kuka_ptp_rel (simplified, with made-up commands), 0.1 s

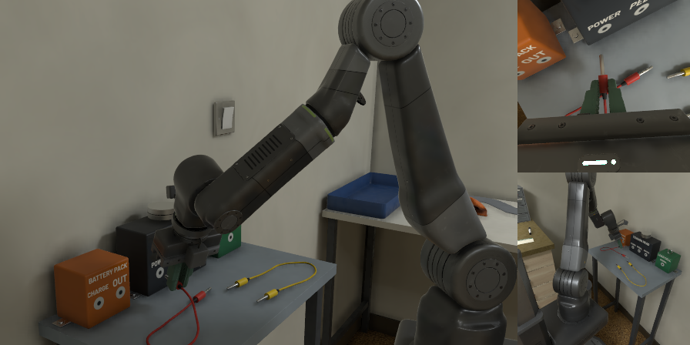R joints -32 32 99 -33 42 85, 549 141 57, 35 -21 -91, -51 -86 1, 12. Torso joints 420. Camera 101 874 451, 36 -91 -21, -93 -37 2

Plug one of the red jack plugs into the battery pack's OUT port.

PTP_REL {A1 -0.62, A2 0.56, A3 -0.73, A4 0.41, A5 -1.15, A6 -3.38}
GRIP(0.0)
